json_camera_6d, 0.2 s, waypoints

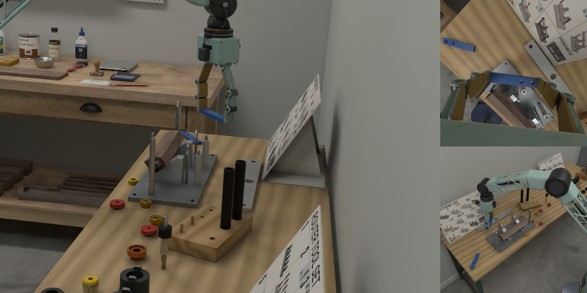R -15 -107 2085, -4 95 31, 57 28 -78, 135. Camera 1558, 6 -95 -30
{"arm": {"position": [-0.015, -0.107, 2.085], "rotation": [0.822, -0.141, 0.552, 0.568, 0.275, -0.775], "gripper": 0.135}}

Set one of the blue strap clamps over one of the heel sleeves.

{"arm": {"position": [-0.043, -0.131, 2.056], "rotation": [0.626, -0.200, 0.754, 0.778, 0.229, -0.585], "gripper": 0.126}}
